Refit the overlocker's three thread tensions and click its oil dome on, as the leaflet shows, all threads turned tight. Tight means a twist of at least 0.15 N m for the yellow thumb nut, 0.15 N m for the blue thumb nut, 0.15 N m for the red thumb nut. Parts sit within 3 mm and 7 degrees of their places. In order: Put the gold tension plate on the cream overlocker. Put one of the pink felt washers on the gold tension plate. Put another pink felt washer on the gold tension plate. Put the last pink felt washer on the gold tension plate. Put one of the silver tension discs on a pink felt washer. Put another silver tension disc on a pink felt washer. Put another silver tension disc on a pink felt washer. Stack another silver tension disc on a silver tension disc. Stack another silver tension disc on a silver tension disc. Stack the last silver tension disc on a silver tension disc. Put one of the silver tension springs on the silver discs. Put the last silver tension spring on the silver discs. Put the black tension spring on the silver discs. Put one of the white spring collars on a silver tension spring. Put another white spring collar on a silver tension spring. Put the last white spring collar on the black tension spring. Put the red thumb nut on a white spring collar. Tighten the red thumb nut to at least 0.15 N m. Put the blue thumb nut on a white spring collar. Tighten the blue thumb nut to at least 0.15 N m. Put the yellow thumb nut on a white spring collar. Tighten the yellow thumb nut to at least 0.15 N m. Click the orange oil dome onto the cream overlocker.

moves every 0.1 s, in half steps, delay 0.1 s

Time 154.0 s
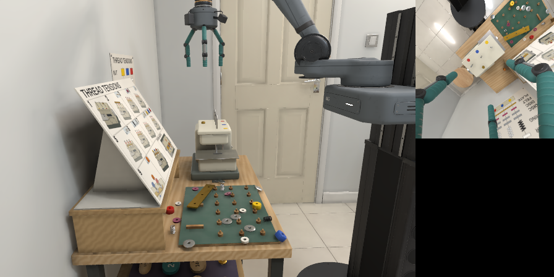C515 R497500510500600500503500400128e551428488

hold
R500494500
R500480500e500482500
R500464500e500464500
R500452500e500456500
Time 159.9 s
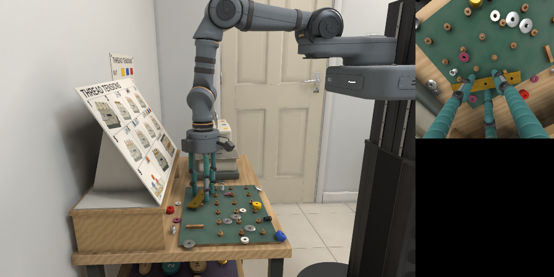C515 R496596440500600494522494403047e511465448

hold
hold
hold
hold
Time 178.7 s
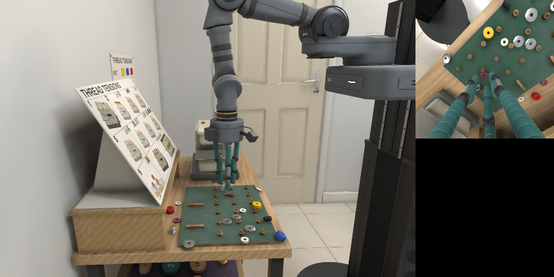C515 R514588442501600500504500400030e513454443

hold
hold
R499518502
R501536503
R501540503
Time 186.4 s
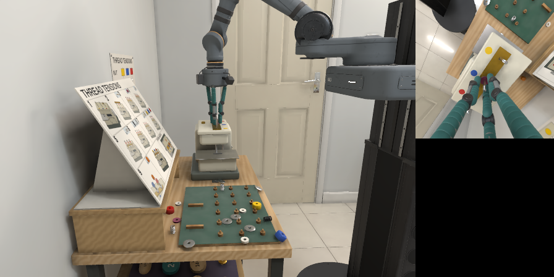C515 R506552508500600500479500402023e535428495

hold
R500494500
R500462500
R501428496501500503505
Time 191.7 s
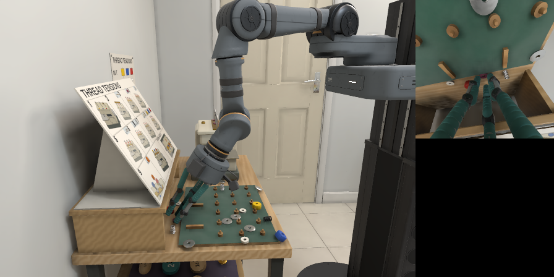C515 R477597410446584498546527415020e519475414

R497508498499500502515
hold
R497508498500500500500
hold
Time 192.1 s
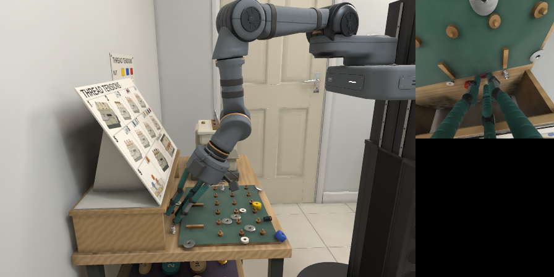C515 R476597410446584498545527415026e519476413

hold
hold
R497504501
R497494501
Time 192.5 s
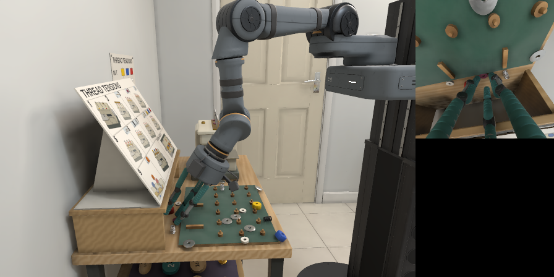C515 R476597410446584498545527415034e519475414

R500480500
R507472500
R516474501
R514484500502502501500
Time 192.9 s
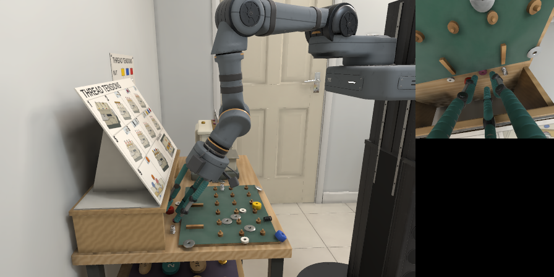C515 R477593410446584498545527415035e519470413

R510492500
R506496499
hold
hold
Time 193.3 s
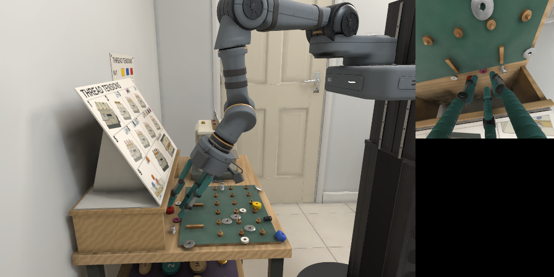C515 R479591410446584499544528415035e520469412

R500500500
hold
hold
R493512500
R483524500498498499500
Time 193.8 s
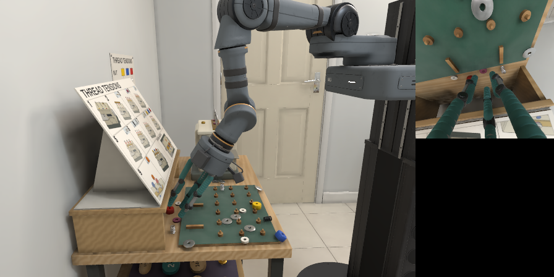C515 R479591410446584499545528415035e520470412

R483526500
R487520501
R493516500
R497514501
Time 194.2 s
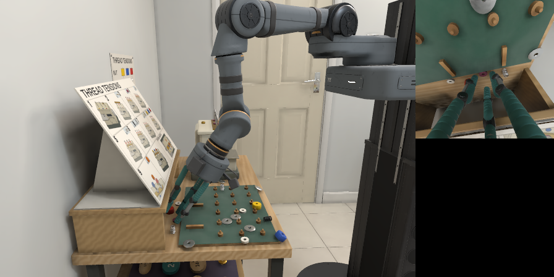C515 R476596410446584498545527415035e519475414

R500508500
hold
R500508500500500500490
R500508500500500500490
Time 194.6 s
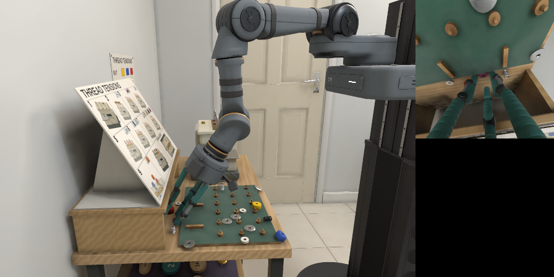C515 R476597410446584498545527415035e519475414

R500508500500500500490
R498506499500500500488
hold
hold
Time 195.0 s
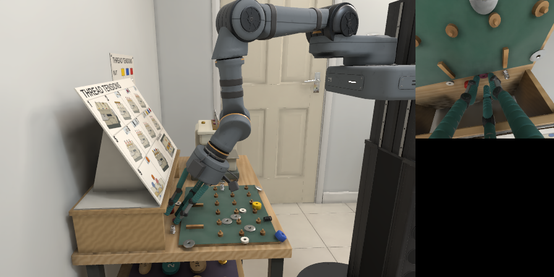C515 R476597410446584498545527415025e519475414

hold
hold
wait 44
R497506501500500500517
hold
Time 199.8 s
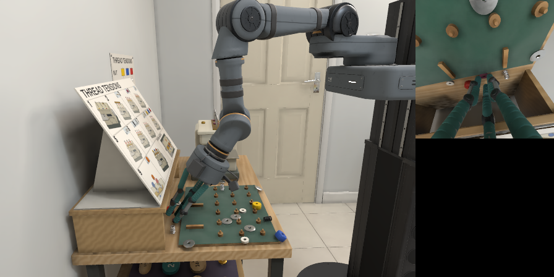C515 R476597410446584498545527415018e519475414

hold
hold
hold
hold
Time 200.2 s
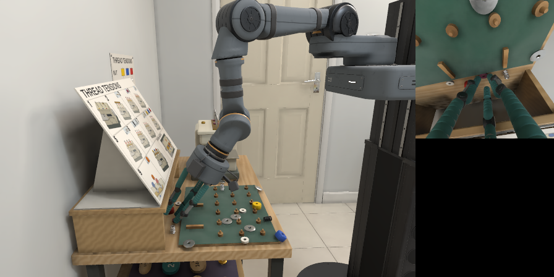C515 R476597410446584498545527415032e519475414

hold
hold
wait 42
R497498501
R497486501
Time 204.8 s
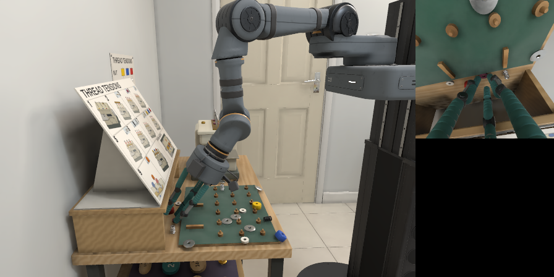C515 R476597410446584498545527415033e519475414

R504476501
R513474502
R516480501500502500500
R513488499
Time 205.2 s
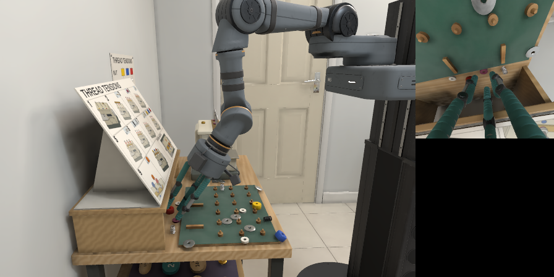C515 R478592411446584498545527415035e519470413

R506494499
R503496499
hold
hold
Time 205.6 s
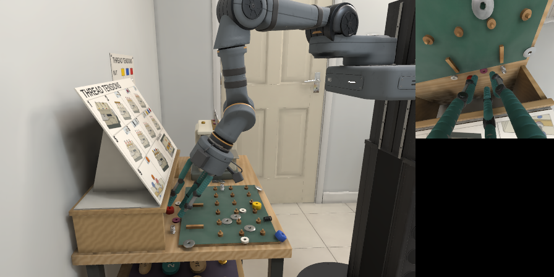C515 R479591410446584498545527415035e519469413

hold
hold
R493512500
R486524500
R483526500500498500500
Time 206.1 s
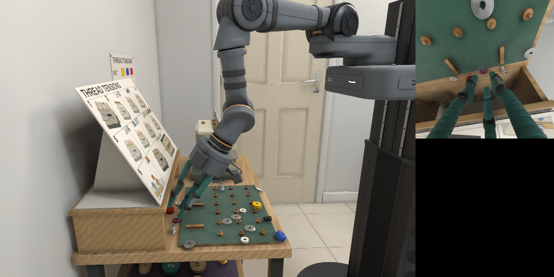C515 R478593410446584499545527415035e519472413

R487520498
R493516500
R497514501
R500508500
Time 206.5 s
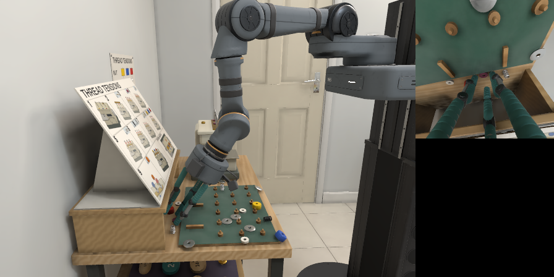C515 R476597410446584498545527415035e519475414

hold
R500508500500500500490
R500508500500500500490
R500508500500500500490
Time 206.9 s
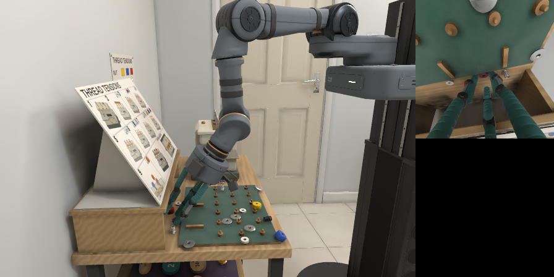C515 R476597410446584498545527415029e519476414

R497506501500500500489
hold
hold
hold
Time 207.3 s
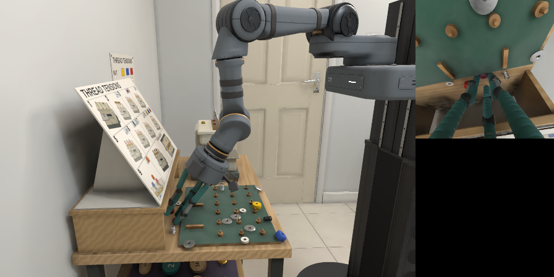C515 R476597410446584498546527415025e519476414

hold
hold
hold
R497502498
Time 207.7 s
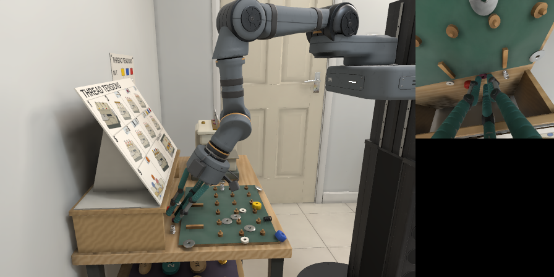C515 R476597410446584498545527415018e519476414

hold
hold
hold
hold
R496506502
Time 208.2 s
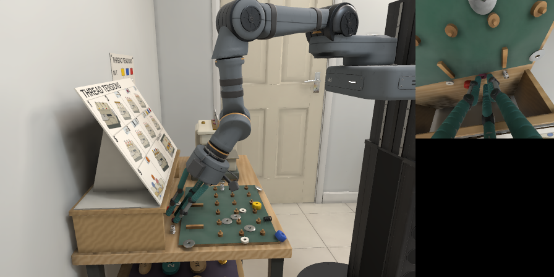C515 R476597410446584498545527415018e519475413

R494508501
R494508501
hold
hold
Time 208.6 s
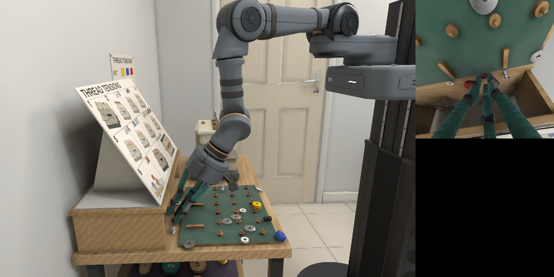C515 R476597410446584498545527415018e519476414

hold
R494506498498500499517
hold
hold
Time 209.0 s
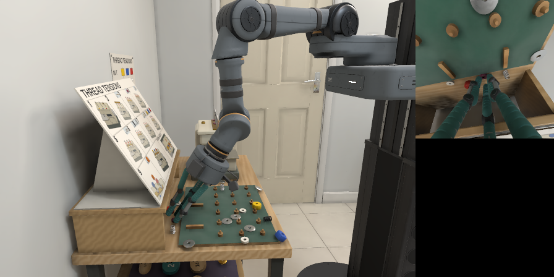C515 R476597410447584498545527415018e519475414

R496506499
hold
hold
R497500501
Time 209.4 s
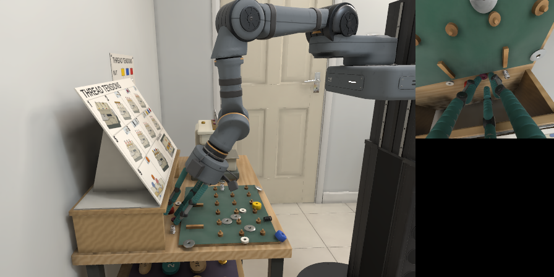C515 R476597410447584498546526415033e518475414

R497488501
R503478499
R512474501501502503500
R516480498
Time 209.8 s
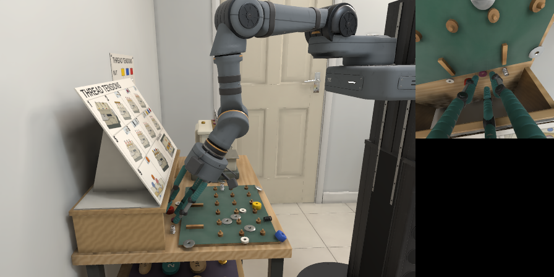C515 R476594410446584498545526415035e519472414

R513488499
R507494500
hold
hold
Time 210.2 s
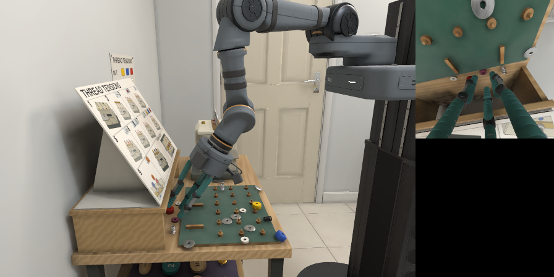C515 R479592410446584498545527415035e519470413

hold
hold
hold
R490510500
R483520500
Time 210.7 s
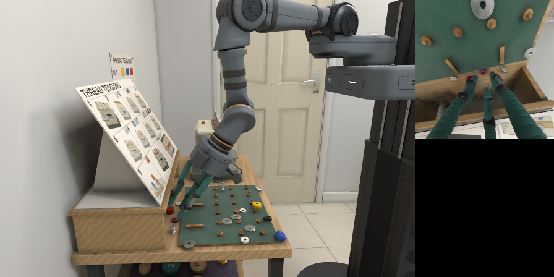C515 R478592410445584498545527415035e519471413

R482524502
R486520503501498498500
R492516502
R497514501
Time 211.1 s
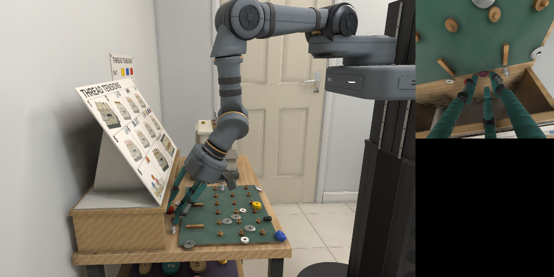C515 R475597410446584498546527415035e518475414

hold
hold
R499508502498500499490
R499508502498500499490
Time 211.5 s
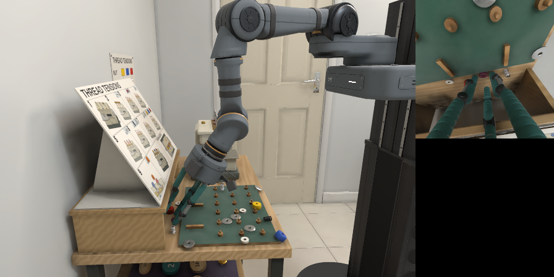C515 R475597411446584498545527415035e518475415

R498508499500500500490
R498508499500500500490
R498506496500500500491
hold
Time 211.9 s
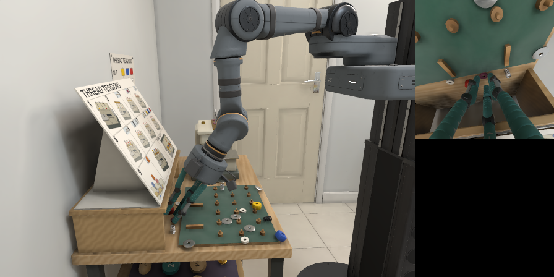C515 R475597411446584499545527415023e518475414

hold
R497506498499498502494
R497508498
hold
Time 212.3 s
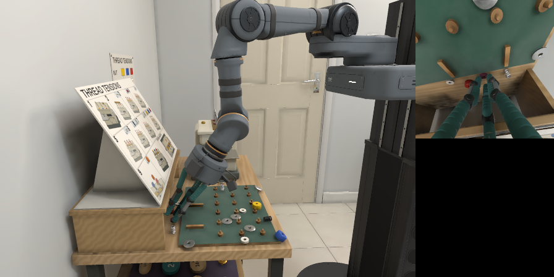C515 R475597411446584498545527415017e518476414

hold
hold
R498502499500500500500
hold
hold
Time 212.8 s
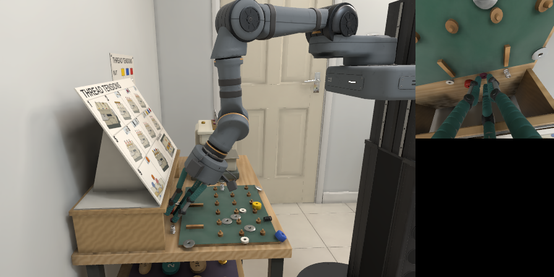C515 R475597411446584498545527415017e518475414

hold
hold
R494496501497500508515
R490492500497500515500
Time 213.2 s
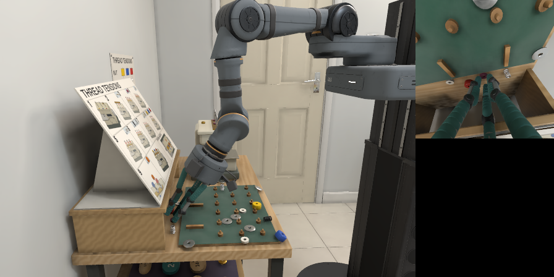C515 R475597411444583498545528415017e518476414

hold
hold
R497502501
R496508499
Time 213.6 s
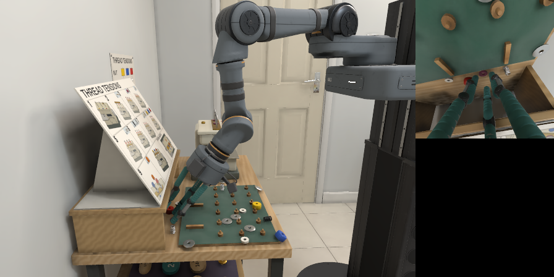C515 R474596411440580497544529415032e519477414

R497510501
R500510500
R500510500500500500491
hold
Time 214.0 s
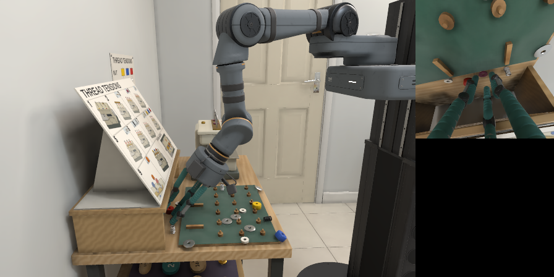C515 R474597411440580497543530415032e519478414

hold
hold
hold
hold
hold
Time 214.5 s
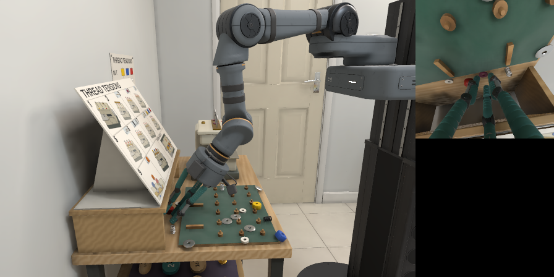C515 R474597411440580498543530415025e519479414

hold
R509486497
R524464497
R539442500
R550432505
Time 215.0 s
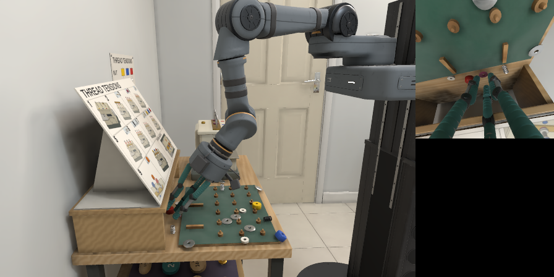C515 R478590411440580497543529415025e519471412

R548434511498502499500
R541442521496510495500
R529452539482532483500
R523456559467554470500
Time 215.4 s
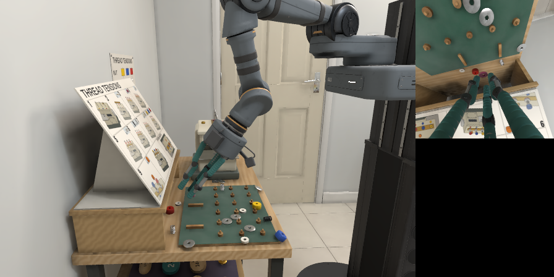C515 R487577415444583498535522409025e521457414

R522454575462564467500
R522450585465566466500
R523446588471566468500
R523444588474566470500
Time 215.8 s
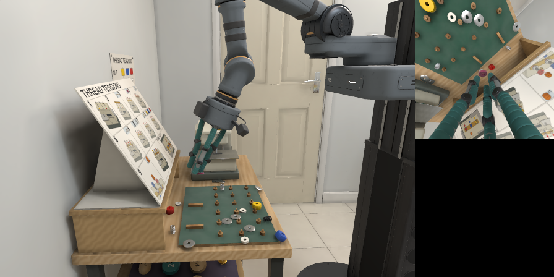C515 R492566432465593498490494401023e522438435

R523444588479564474500
R523448588485560475500
R515468556492538483500
hold
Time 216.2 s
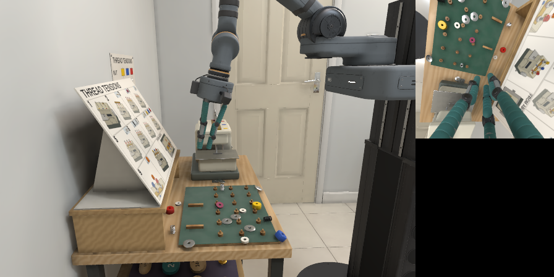C515 R496556449479598498451488414023e528427452

R501500498
hold
hold
R511528476506472494507
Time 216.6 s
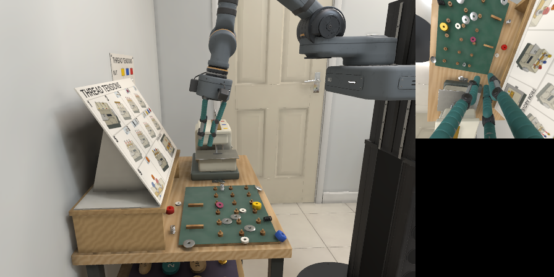C515 R496556448480598499450489414023e528427452

R521558451511442491500
R527574436513424487500
R529576435512422486500
R533576438510420485500
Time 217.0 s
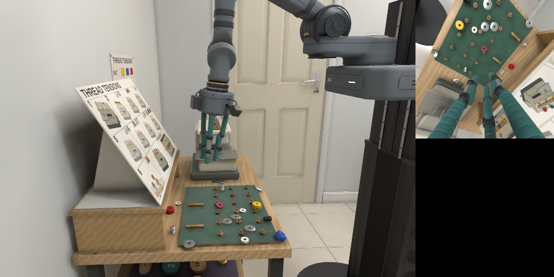C515 R501570436490599499498499400030e521439440

R530572441507422486500
R521556451505434489500
R512538467503450492500
R509528480501472496500
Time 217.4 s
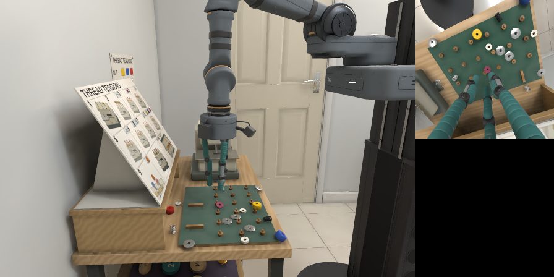C515 R506583426499600500545500411030e518451430

R506526487
R503520492500498500500
R502514497
R501508498
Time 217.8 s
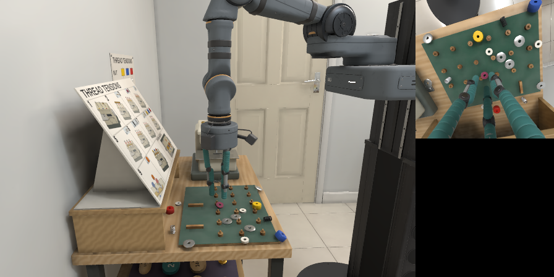C515 R507588424500600500549500413030e517455428

R500504500
hold
hold
hold
R501514503
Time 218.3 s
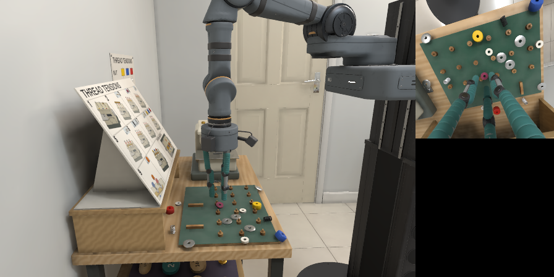C515 R507588424500600500549500413030e517455428

R501528503501500498500
R501534503
R499532502
R500524500
